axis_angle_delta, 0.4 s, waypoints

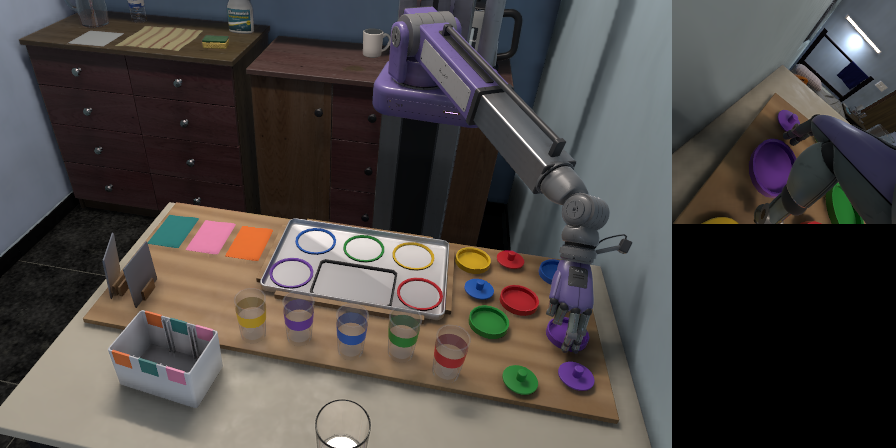R 735 435 877, 0 0 -100, 100 3 0, 93, tips 15 -7 122, 24 101 120, 6 102 123, -9 31 78, -19 32 71. Base. Camera 1564 181 1662, -77 -22 -60, -29 96 2

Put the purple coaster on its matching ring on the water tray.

position: 0.0 -0.1 -1.6; gripper: 9.3; thumb: 0.0 0.0 0.0; index: 0.0 0.0 0.1; middle: 0.0 0.0 0.0; ring: 0.0 0.0 0.0; little: 0.0 0.0 0.0
base: 0.0 0.0 0.0
